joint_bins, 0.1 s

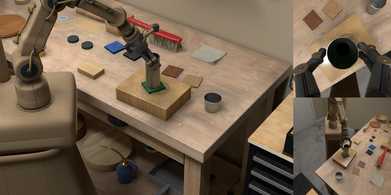R joints -15 21 106 -6 26 83, 458 106 1049, 49 13 -86, 26 -97 0, 57, tips 0 -36 122, 10 35 123, -10 35 123. Torso joints 507. Camera 320 -1280 1986, 6 78 -62, 99 -10 -3

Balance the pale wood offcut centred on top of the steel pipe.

126 121 129 124 135 129 191 128 124 128 128 132 128 128 132 128 128
